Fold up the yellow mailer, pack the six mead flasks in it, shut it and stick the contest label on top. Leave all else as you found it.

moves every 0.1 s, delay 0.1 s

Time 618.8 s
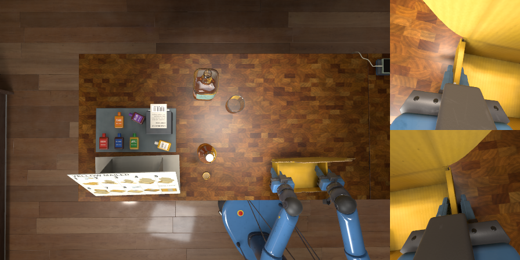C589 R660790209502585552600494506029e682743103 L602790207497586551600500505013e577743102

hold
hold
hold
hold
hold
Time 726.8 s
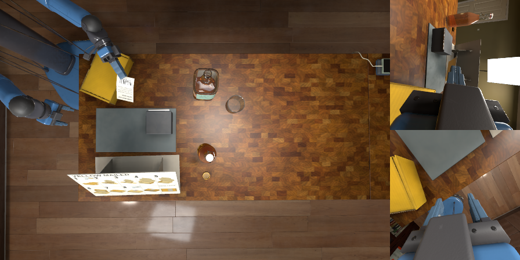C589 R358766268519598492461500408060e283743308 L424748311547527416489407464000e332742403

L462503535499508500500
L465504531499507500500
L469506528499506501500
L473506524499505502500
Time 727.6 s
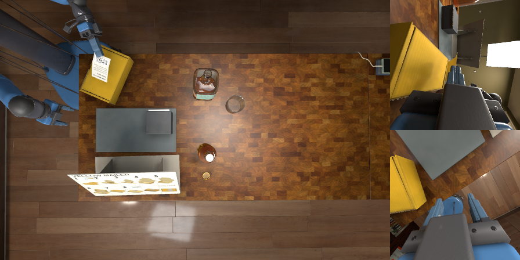C589 R358766268519598491461500408060e283743308 L399752333532526409487406468000e306742416

L500501500500501500500
hold
hold
L500506500
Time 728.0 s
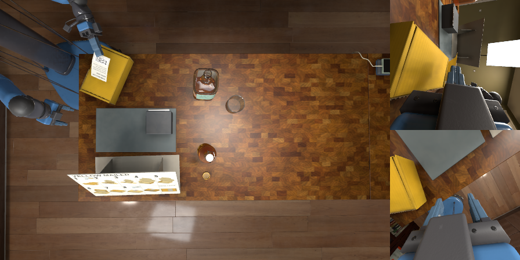C589 R358766268519598491461500408060e283743308 L399753334531526409486406468000e306742416

L500513500
L500518501
L500519501
L502518503500499501500
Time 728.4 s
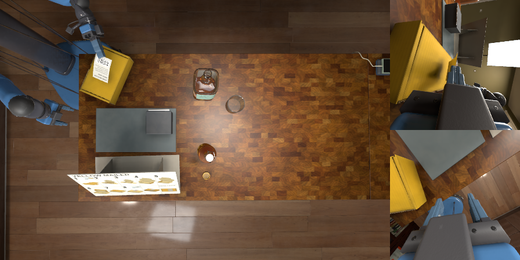C589 R358766268519598491461500408060e283743308 L399759334531526409486406468000e306742416

L502517505
L502516506500500500500
L503515507
L503512506
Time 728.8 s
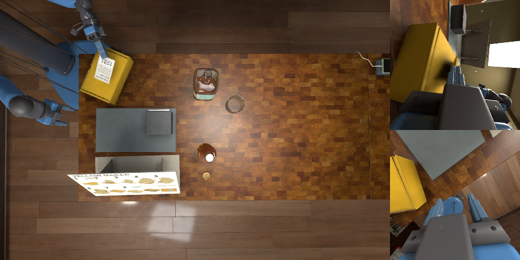C589 R358766268519598491461500408060e283743308 L400767336532526409487406469000e306742415

L502509504500500500514
L501505502500500500508
hold
hold
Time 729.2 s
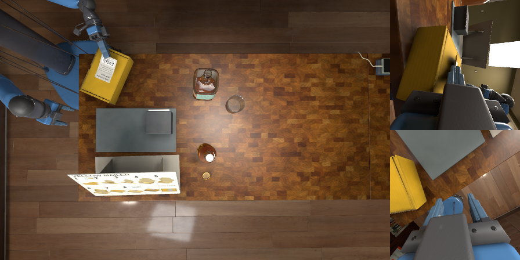C589 R358766268519598491461500408060e283743308 L400770337531526409487406469004e307742415

hold
hold
hold
hold
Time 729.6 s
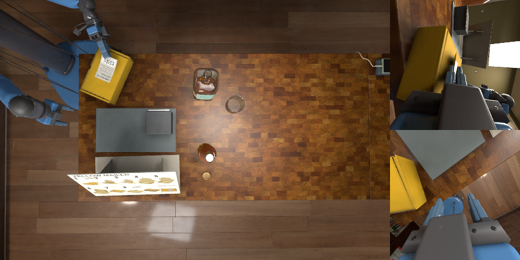C589 R358766268519598491461500408060e283743308 L400770338532526409487406469006e307742415

hold
L502497505
L505494512
L508492519
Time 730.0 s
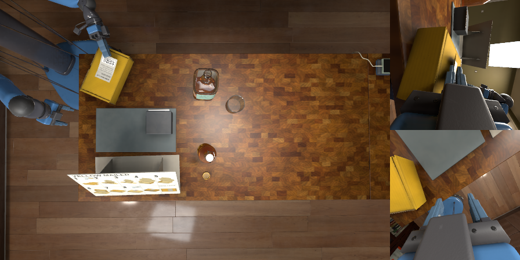C589 R358766268519598491461500408060e283743308 L401769339531526409487406469006e307742415

L509491524500500500503
L508486532
L505481537503500499529
L496483532515503493500
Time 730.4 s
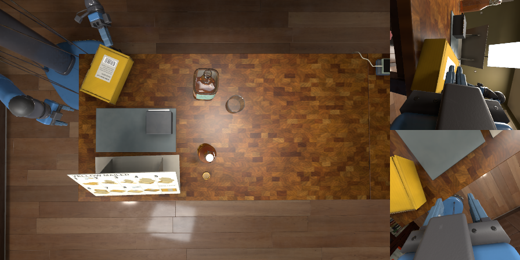C589 R358766268519598491461500408060e283743308 L405764352532527409487406468007e307742412

R502498504500500500487 L487487523528507487500
R516493520499499498500 L482493521537509487500
R531488538499497497500 L479500524541511490500
R537490548500497498500 L478505529543511496500
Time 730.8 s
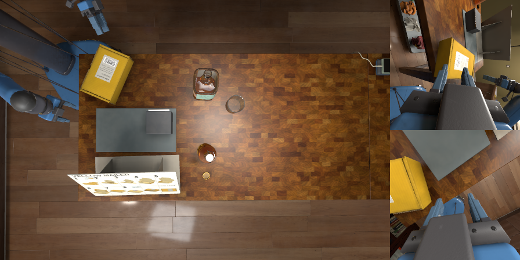C589 R363764275521597491462499407060e284743308 L398759363529560426468433433035e304742411

R539496551502498499500 L478507532544510500500
R540500552504499500500 L478509530541507504500
R539502552505499502500 L480510526535504505500
R537504550505500504500 L485510519525502503500
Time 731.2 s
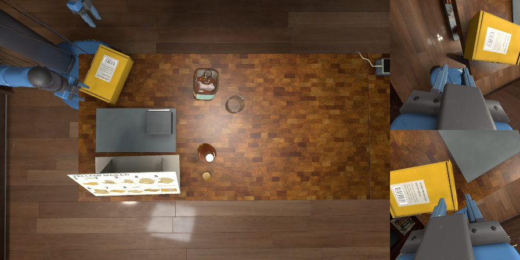C589 R380763298521598494464502407047e295741310 L389763376520594472458482411035e307742414

R535507549505501506500 L490509513516501501500
R531511546504502509500 L495506507
R525514538503502510500 L498502502502500500500
R514509522502501507500 L500501500501500500500
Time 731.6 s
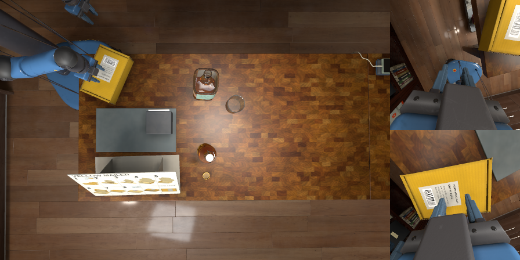C589 R394767318510600499462503407047e311735314 L385766381519598491457500410035e308742416

R504503507
L499499499
hold
hold
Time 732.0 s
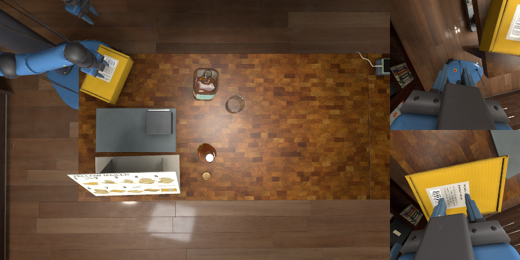C589 R397768322505600500462502408047e317733316 L385766381519598492457500410035e308742416

hold
R501500500
hold
R501500499
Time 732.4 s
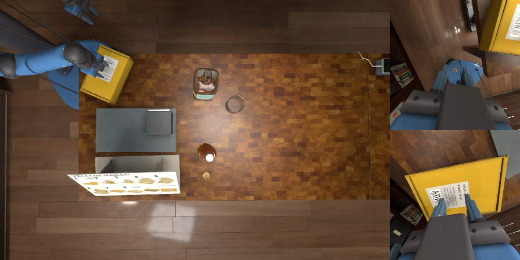C589 R397768322505600500462502408047e317733316 L385766381519598492457500410035e308742416

R500500499
hold
hold
R500504501
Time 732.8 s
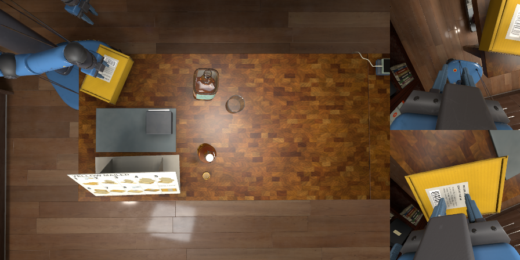C589 R397768322506600500462502408047e317733316 L385766381519598492457500410035e308742416

R499508501500500501500
R499512500
R499514500500501502500
R498513501499501502500
